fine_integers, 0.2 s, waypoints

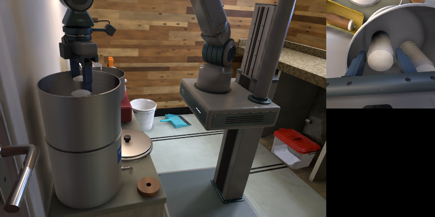R 584 249 1020, 1 1 -100, -50 87 0, 58. Camera 518 877 1252, -24 -87 -44, -97 23 7
58400,24945,102015,-8055,30208,53,5806

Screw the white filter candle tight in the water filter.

58406,24951,102015,-15007,27427,-52,5906
